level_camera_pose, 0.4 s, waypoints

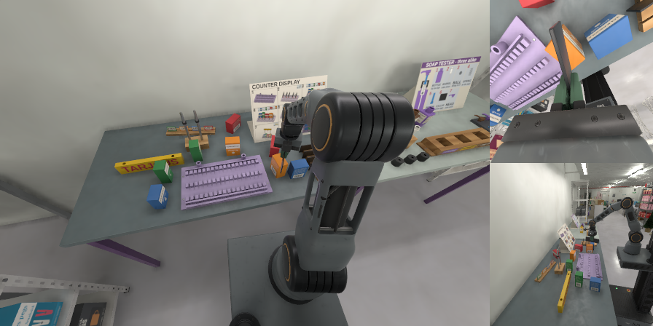R 161 542 471, 0 100 -1, 97 0 -24, 3. Base. Camera 709, 0 79 61, 100 0 0
R540636368500600499597500476003 B500500500

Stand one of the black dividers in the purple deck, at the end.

R518643368500600499598500519000
